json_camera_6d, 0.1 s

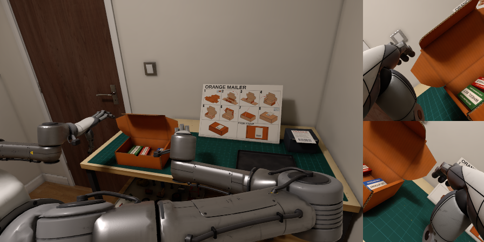R -2 126 845, 6 65 76, -3 -76 65, 104, tips 6 -39 115, 25 143 112, 7 142 112, -11 143 109. L -348 66 931, 31 54 79, -35 83 -43, 104, tips 6 39 115, 25 -142 112, 7 -143 112, -11 -143 108. Base. Camera 1419, -7 -91 -41
{"right": {"position": [-0.002, 0.126, 0.845], "rotation": [-0.998, 0.061, 0.026, -0.029, -0.760, 0.649], "gripper": 0.104, "thumb": [0.006, -0.039, 0.115], "index": [0.025, 0.143, 0.112], "middle": [0.007, 0.142, 0.112], "ring": [-0.011, 0.143, 0.109]}, "left": {"position": [-0.348, 0.066, 0.931], "rotation": [0.884, 0.138, -0.446, -0.347, 0.833, -0.430], "gripper": 0.104, "thumb": [0.006, 0.039, 0.115], "index": [0.025, -0.142, 0.112], "middle": [0.007, -0.143, 0.112], "ring": [-0.011, -0.143, 0.108]}, "base": [0.000, 0.000, 0.000]}

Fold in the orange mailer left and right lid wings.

{"right": {"position": [-0.002, 0.127, 0.845], "rotation": [-0.998, 0.060, 0.027, -0.029, -0.760, 0.650], "gripper": 0.104, "thumb": [0.006, -0.039, 0.114], "index": [0.025, 0.143, 0.112], "middle": [0.007, 0.142, 0.112], "ring": [-0.011, 0.143, 0.109]}, "left": {"position": [-0.392, 0.094, 0.946], "rotation": [0.871, 0.144, -0.469, -0.398, 0.766, -0.505], "gripper": 0.104, "thumb": [0.006, 0.040, 0.115], "index": [0.025, -0.142, 0.112], "middle": [0.007, -0.143, 0.112], "ring": [-0.011, -0.143, 0.109]}, "base": [0.000, 0.000, 0.000]}
